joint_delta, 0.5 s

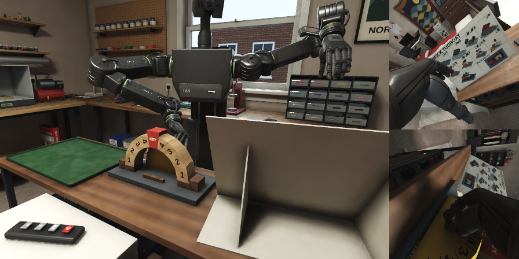R joints 88 28 -126 133 2 -67 48, 414 -18 64, 66 -17 -73, 26 97 0, 15, tips 13 25 104, 20 53 106, 5 53 105, -8 35 49, -18 34 44. L joints 48 117 -30 121 106 -62 17, 376 428 342, 0 0 -100, -100 0 0, 81, tips 13 10 103, 18 -89 104, 3 -90 105, -11 -90 102, -24 -88 86. Torso joints 705. Base. Camera 1098 223 353, -93 -23 -27, -25 97 2

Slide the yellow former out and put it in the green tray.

R479485504528492449501485t501508498i499496499m500496498r500500500l501499500
